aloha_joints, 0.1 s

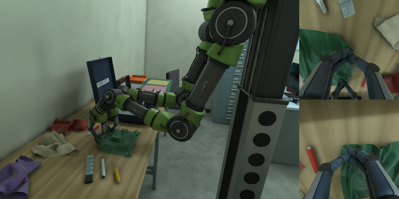R joints -15 12 86 -11 -60 -163, 599 -101 838, 0 0 -100, -100 0 0, 0, tips 0 -7 146, 12 4 147, -12 5 147. L joints -19 12 92 -15 -63 -159, 601 72 877, 7 0 -100, 100 1 7, 0, tips 0 6 146, 12 -5 147, -12 -5 147. Torso joints 663. Base. Camera 219 847 1356, 15 -94 -31, -98 -18 5
[-0.333, 0.214, 1.609, -0.263, -1.098, -2.771, 0.00, 0.000, 0.006, 0.146, 0.012, -0.005, 0.147, -0.012, -0.005, 0.147, -0.265, 0.218, 1.506, -0.197, -1.051, -2.842, 0.00, 0.000, -0.007, 0.146, 0.012, 0.004, 0.147, -0.012, 0.005, 0.147, 0.663, 0.000, 0.000, 0.000]

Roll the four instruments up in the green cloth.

[-0.335, 0.218, 1.612, -0.263, -1.104, -2.771, 0.00, 0.000, -0.027, 0.124, 0.012, 0.021, 0.133, -0.012, 0.021, 0.132, -0.265, 0.213, 1.524, -0.193, -1.055, -2.853, 0.00, 0.000, 0.025, 0.125, 0.012, -0.022, 0.132, -0.012, -0.021, 0.132, 0.663, 0.000, 0.000, 0.000]
